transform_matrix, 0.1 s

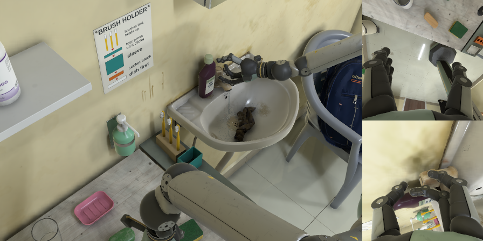R 719 -369 186, 94 14 -33, -32 -4 -95, 8, tips 0 -42 145, 23 19 145, 0 -16 121, -23 22 146. L 458 445 339, 0 0 -100, 0 -100 0, 126, tips 0 76 145, 23 -74 147, 0 -74 147, -23 -74 147. Base. Camera 233 755 1259, 34 -57 -75, -85 -53 1
right matrix: 0.141 -0.323 0.936 0.719 -0.990 -0.039 0.135 -0.369 -0.007 -0.946 -0.325 0.186; gripper: 0.008; thumb: 0.000 -0.042 0.145; index: 0.023 0.019 0.145; middle: 0.000 -0.016 0.121; ring: -0.023 0.022 0.146
left matrix: 1.000 0.000 -0.001 0.458 0.000 -1.000 -0.001 0.445 -0.001 0.001 -1.000 0.339; gripper: 0.126; thumb: 0.000 0.076 0.145; index: 0.023 -0.074 0.147; middle: 0.000 -0.074 0.147; ring: -0.023 -0.074 0.147
base: 0.000 0.000 0.000

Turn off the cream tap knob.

right matrix: 0.152 -0.297 0.943 0.729 -0.988 -0.044 0.145 -0.368 -0.002 -0.954 -0.301 0.189; gripper: 0.009; index: 0.023 0.016 0.147; middle: 0.000 -0.016 0.122; ring: -0.023 0.019 0.144
left matrix: 1.000 0.000 -0.001 0.460 0.000 -1.000 -0.001 0.446 -0.001 0.001 -1.000 0.339
